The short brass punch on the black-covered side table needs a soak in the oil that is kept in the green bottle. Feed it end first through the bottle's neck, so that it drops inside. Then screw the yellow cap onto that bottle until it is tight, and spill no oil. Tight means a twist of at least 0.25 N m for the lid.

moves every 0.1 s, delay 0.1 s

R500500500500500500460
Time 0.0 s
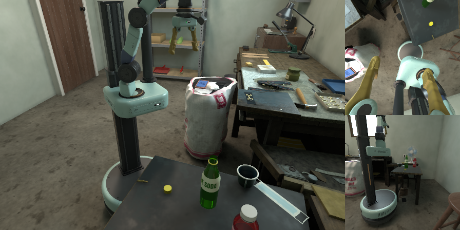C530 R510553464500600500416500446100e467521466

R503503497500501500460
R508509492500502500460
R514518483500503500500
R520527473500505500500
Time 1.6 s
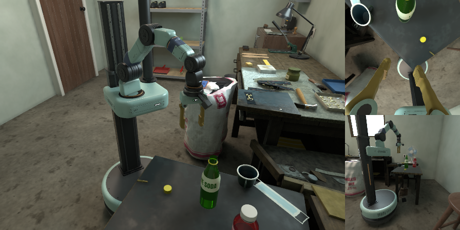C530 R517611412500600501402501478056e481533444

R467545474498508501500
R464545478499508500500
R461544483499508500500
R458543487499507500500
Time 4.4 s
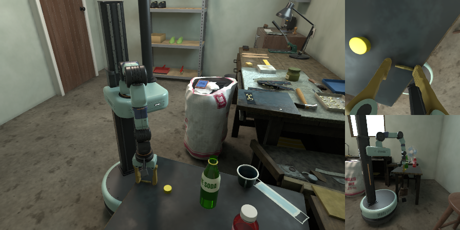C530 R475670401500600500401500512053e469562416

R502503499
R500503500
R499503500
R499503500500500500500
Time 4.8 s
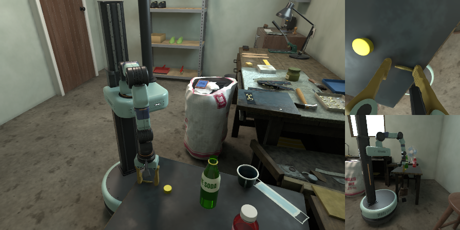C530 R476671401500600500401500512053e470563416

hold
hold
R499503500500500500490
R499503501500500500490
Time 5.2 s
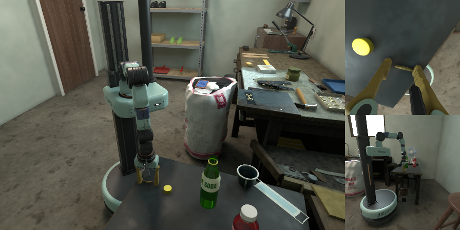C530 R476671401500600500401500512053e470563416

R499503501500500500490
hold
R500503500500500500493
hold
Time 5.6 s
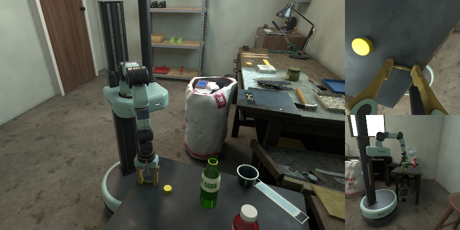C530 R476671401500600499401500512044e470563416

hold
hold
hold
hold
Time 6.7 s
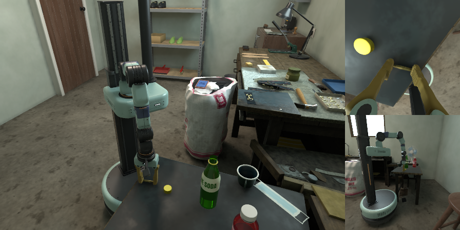C530 R476669401500600499401500512043e470561417

R520490486500506500500
R530494481500509500500
R537497480500510499500
R539498482500510499500
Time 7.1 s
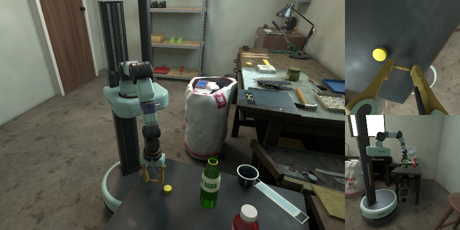C530 R484664396499600499402499521043e474561419

R532498488500508499500
R521498493500506499500
R510499497
R503500499
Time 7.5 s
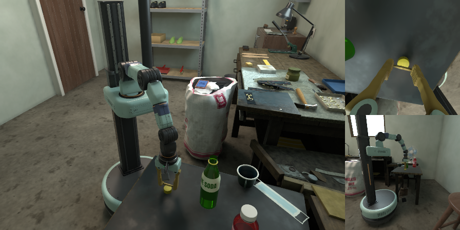C530 R498663391500600500405500533043e480566421

hold
hold
R501502499
R503504499
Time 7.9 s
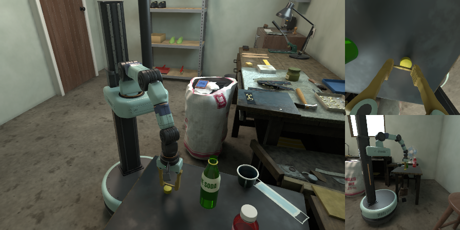C530 R499663391500600500406500533043e481567421

R503506499
R503507499
R502506499
R500503500500500500511
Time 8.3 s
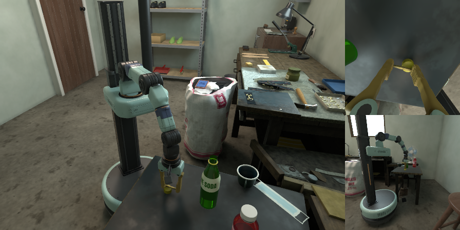C530 R500666390500600500406500533043e481570421

R500501500
hold
hold
hold
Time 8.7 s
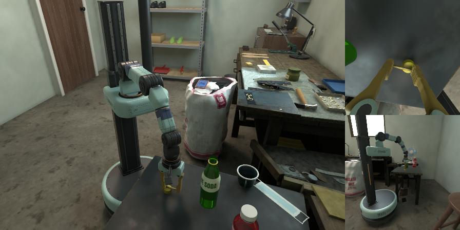C530 R500667390500600500406500533048e481571421

hold
hold
R500497500
R500494500500499500500
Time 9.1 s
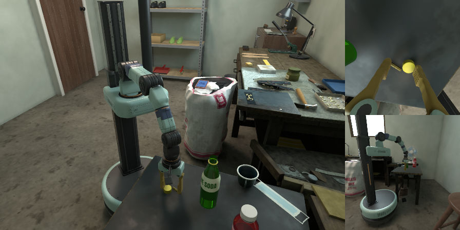C530 R500666390500600500406500533054e481571421

R500491500500494500500
R501491499500488500464
R502493499500481500500
R502496499500474500500
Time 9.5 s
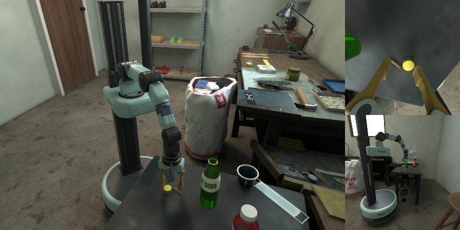C530 R500663390500600500402500521054e481568421

R503497499500470500500
R503498499500469500500
R503498499500469500500
R503498499500469500500
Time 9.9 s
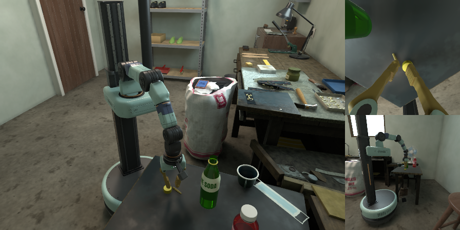C530 R501662390500600500403500477018e481568421

R503498498500469500500
R503499499500468500500
R502499499500468500500
R502498499500469500500
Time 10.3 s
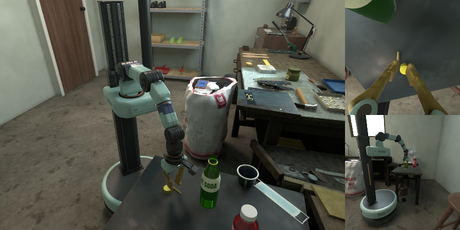C530 R503661389500600500421500439018e482568421

R503498499500470500500
R503499499500472500500
R502499499500479500500
R501499499500487500500
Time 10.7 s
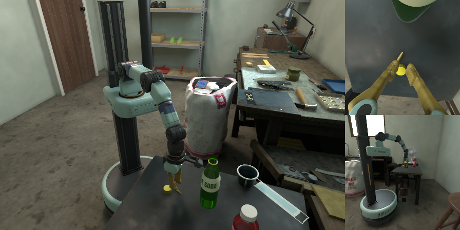C530 R504660389500600500459500409018e482568422

R500500500500494500500
R500500500500498500500
hold
hold
hold
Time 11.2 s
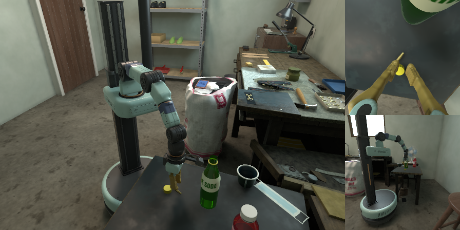C530 R504660389500600500467500406018e482569422

R500501501500494500535
R501502502500487500500
R503502503500479500500
R504503504500473500500
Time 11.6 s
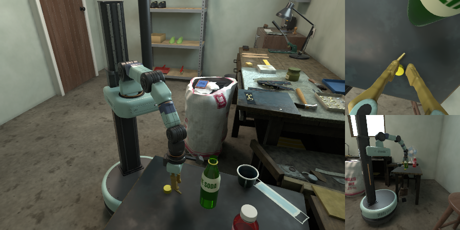C530 R504660389500600500476500403018e483569422

R504504505500471500500
R504504505500471500500
R504503504500470500500
R505503504500470500500
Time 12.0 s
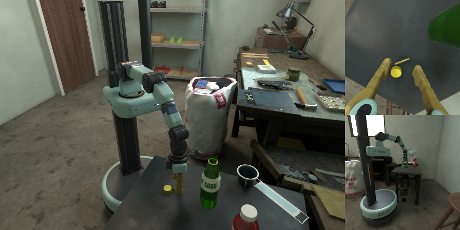C530 R506662391500600500517500402053e484569423

R505504503500471500500
R503506503500472500500
R502510502500475500500
R501513501500479500500
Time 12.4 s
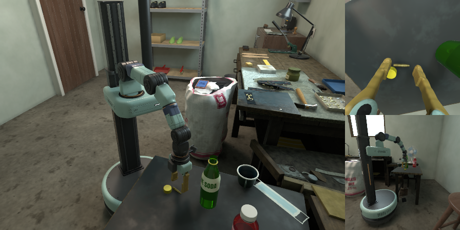C530 R508664393500600500562500421053e485571423

R500513500500487500500
R499510499500494499500
R497506498500498499500
R495503496
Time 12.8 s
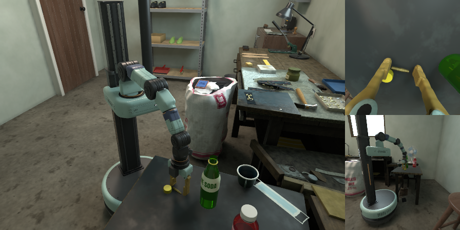C530 R508669393500600500574500433053e485576423

R495501495
R496501495
R497502497
R499503499
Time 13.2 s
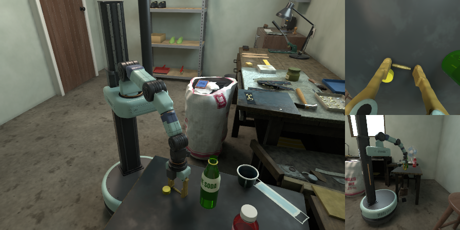C530 R506670391500600500574500433053e484578422

R501503500
R501503501
R501503501
hold
hold
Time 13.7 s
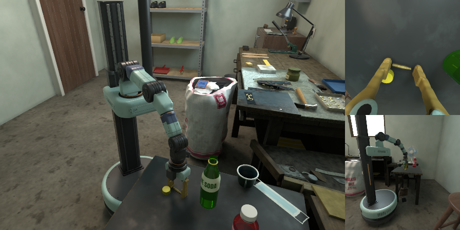C530 R506671391500600500574500433053e484579422

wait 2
R501503501500500500490
R501503501500500500490
R501503501500500500490
hold
R500503501500500500493
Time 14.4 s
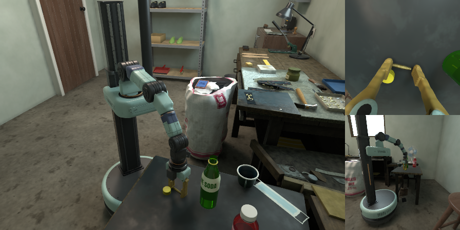C530 R506671391500600500574500433044e484579423

hold
hold
hold
R500502500
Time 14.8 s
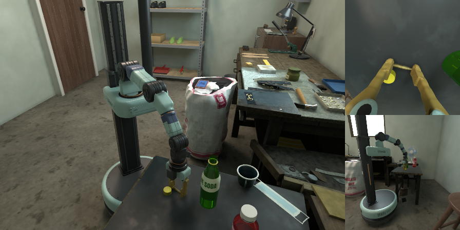C530 R506671391500600500574500433043e484578423

R500500500
R500495500
R500488500
R497485500
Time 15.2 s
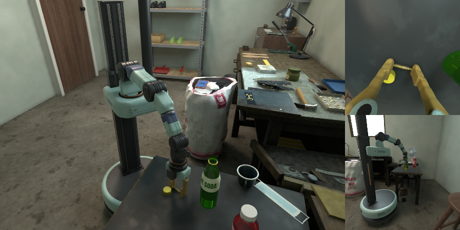C530 R506670391500600500574500433043e484577422

R491488499
R484492497501500500500
R480497495
R481501495
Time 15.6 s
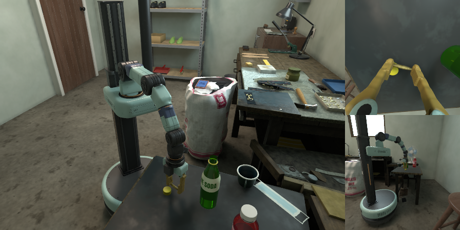C530 R503665390500600500574500433043e482571421

R486503497
R492504499
R497504500
R500503500
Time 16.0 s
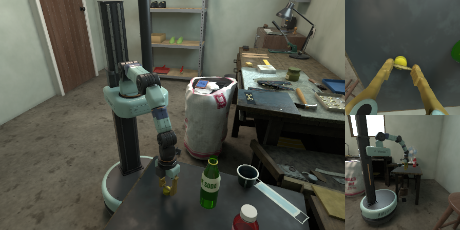C530 R496666388500600500574500433043e479570419

hold
R500500500500500500511
hold
hold
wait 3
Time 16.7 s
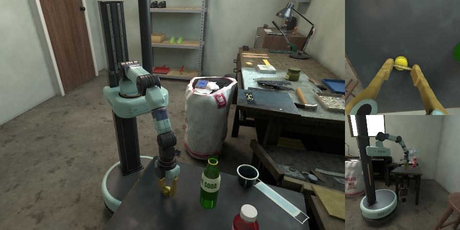C530 R496666389500600500574500433043e479571419

hold
hold
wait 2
R500499500
R500497500
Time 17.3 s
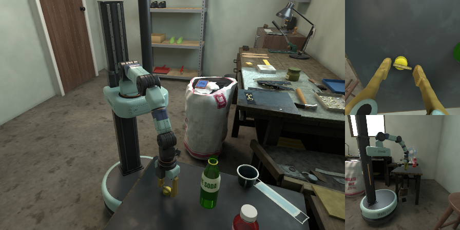C530 R496666389500600500574500433054e479571419

R500494500500501500500
R500491500500504500500
R500490500500509500500
R500491500500515500500
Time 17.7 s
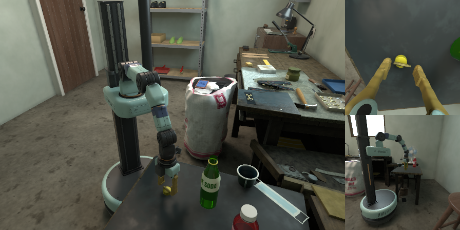C530 R496663388500600500571500430054e479568420

R500493500500521500500
R500495500500526500500
R501497499500528500464
R502499498500529500500
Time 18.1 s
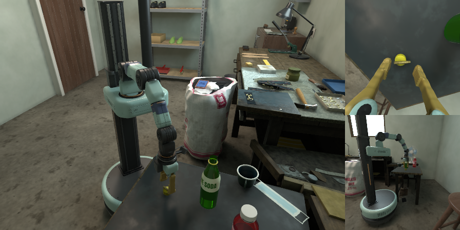C530 R496661388500600500549500413054e479565420

R503500498500529500500
R503499498500529500500
R503499498500529500500
R503500497500529500500
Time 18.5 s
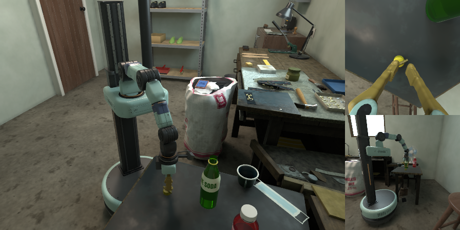C530 R498660388500600500502500400018e479566420

R503500498500529500500
R503499498500529500500
R503499498500528500500
R503500497500526500500
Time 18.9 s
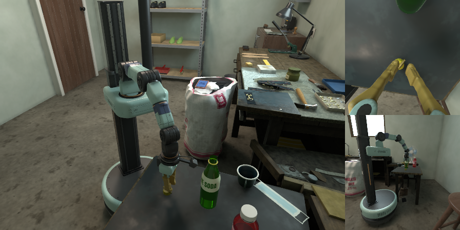C530 R499660387500600500459500409018e480567420

R503500498500522500500
R502500499500516500500
R501500500500510500500
hold
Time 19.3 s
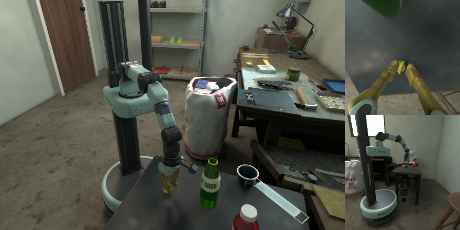C530 R500660386500600500435500424018e480569420

hold
hold
R501503498500501500500
R501507496
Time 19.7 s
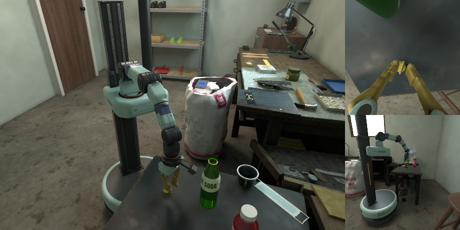C530 R500660386500600500433500426018e480569420

R502512496500501499500
R502514497500501499500
R501513498500501500500
R500511499
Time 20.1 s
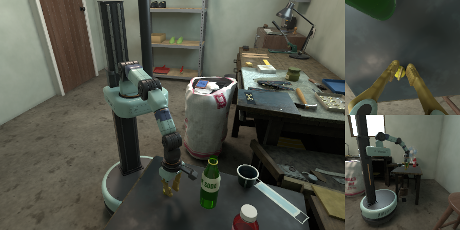C530 R501665385500600500432500427018e480575420

R500508500
R500505500
hold
hold
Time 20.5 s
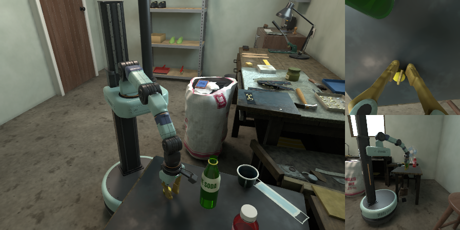C530 R501668385500600500432500427018e480580420

R500499500500500500488
hold
R500500500
hold
hold
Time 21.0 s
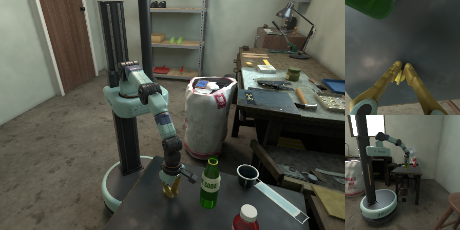C530 R501668385500600500432500427007e480580420

hold
R500500500500500500497
R500496500
R500491500
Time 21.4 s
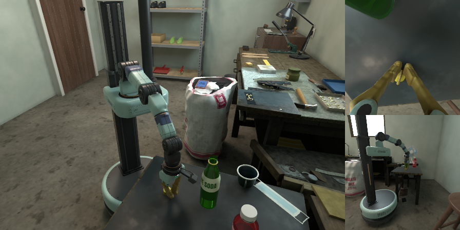C530 R501668385500600500432500427006e480580420

R499486500
R499482500
R500484500
R500489500
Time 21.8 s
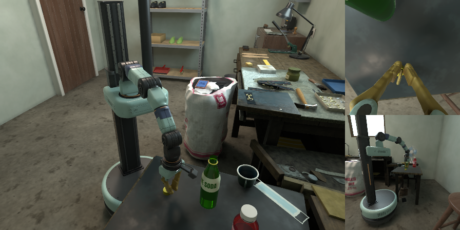C530 R501662384500600500432500427006e480573420

R500494501
hold
R500500500
hold
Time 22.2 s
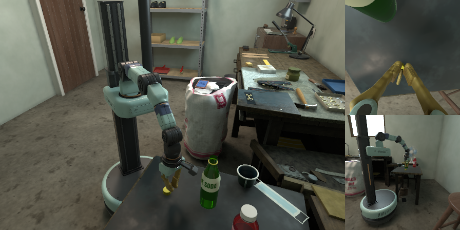C530 R501659385500600500432500427006e480570420

hold
hold
R502499494496501498500
R506498487492502495500
R511494478486502492500
